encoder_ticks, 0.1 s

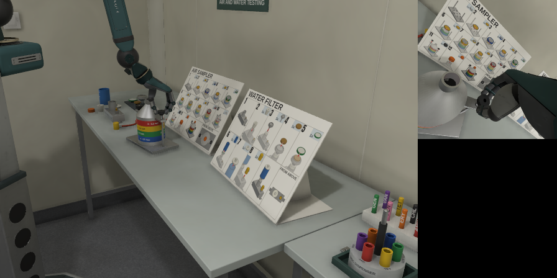R joints 49 52 118 -27 0, 398 -371 1012, -1 0 -100, 65 -76 0, 22, tips 15 27 124, 23 64 125, 6 64 125. Torso joints 902. Base. Camera -800 -1024 1412, 87 33 -36, 36 -93 0
2610,2643,3387,1743,2045,22,15,27,124,23,64,125,6,64,125,902,0,0,2048

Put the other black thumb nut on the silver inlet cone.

2610,2660,3380,1733,2044,7,16,41,120,22,56,123,6,57,123,902,0,0,2048
